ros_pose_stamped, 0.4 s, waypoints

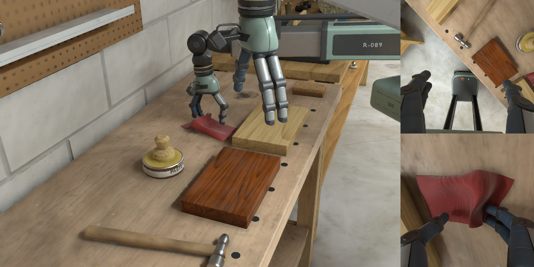R 556 -525 24, -7 10 -99, 56 -82 -12, 66, tips 0 -42 145, 12 41 147, -12 41 146. L 659 -6 314, 0 0 -100, 0 -100 0, 126, tips 0 75 145, 12 -74 147, -12 -74 147. Camera 969 613 615, -28 -84 -47, -94 34 -5
right_pose: {position: {x: 0.5558, y: -0.5248, z: 0.0238}, orientation: {x: -0.954, y: -0.294, z: 0.017, w: 0.058}}
right_gripper: {position: 0.0657}
right_thumb: {thumb_x: 0.0000, thumb_y: -0.0419, thumb_z: 0.1453}
right_index: {index_x: 0.0115, index_y: 0.0409, index_z: 0.1466}
right_middle: {middle_x: -0.0115, middle_y: 0.0408, middle_z: 0.1464}
left_pose: {position: {x: 0.6585, y: -0.0061, z: 0.3142}, orientation: {x: -1.000, y: 0.000, z: 0.000, w: 0.001}}
left_gripper: {position: 0.1261}
left_thumb: {thumb_x: 0.0000, thumb_y: 0.0752, thumb_z: 0.1454}
left_index: {index_x: 0.0115, index_y: -0.0741, index_z: 0.1465}
left_middle: {middle_x: -0.0115, middle_y: -0.0741, middle_z: 0.1465}

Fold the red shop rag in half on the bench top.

right_pose: {position: {x: 0.5626, y: -0.5423, z: 0.0221}, orientation: {x: -0.947, y: -0.316, z: 0.019, w: 0.055}}
right_gripper: {position: 0.0660}
right_thumb: {thumb_x: 0.0000, thumb_y: -0.0423, thumb_z: 0.1460}
right_index: {index_x: 0.0115, index_y: 0.0407, index_z: 0.1469}
right_middle: {middle_x: -0.0115, middle_y: 0.0407, middle_z: 0.1464}
left_pose: {position: {x: 0.6588, y: -0.0064, z: 0.3141}, orientation: {x: -1.000, y: 0.000, z: 0.000, w: 0.000}}
